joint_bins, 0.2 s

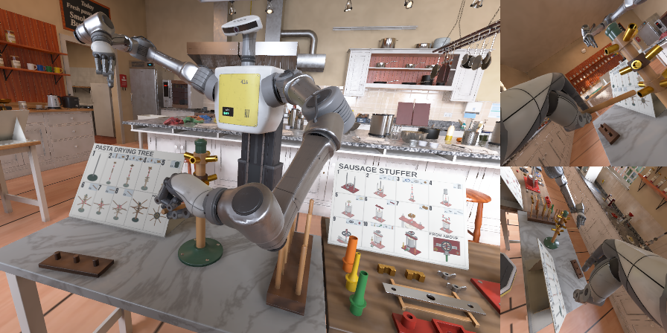R joints 117 97 -111 106 -45 59 137, 508 -301 503, -1 -3 -100, 47 88 -3, 27, tips 14 21 134, 17 81 136, 7 47 80, -11 43 71. L joints 65 53 -104 54 21 77 50, 690 235 231, 5 -71 -71, -1 71 -71, 0, tips 17 -40 133, 17 -62 135, 7 -48 68, -11 -46 60. Torso joints 793. Base. Camera 990 627 471, -82 -51 -27, -54 84 6

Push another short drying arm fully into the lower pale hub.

128 128 128 128 128 128 128 66 128 128 128 128 128 128 128 128 128 128 128 128 126 123 127 125 131 122 135 0 128 128 128 128 128 128 128 128 128 128 128 128 128 128 128 128
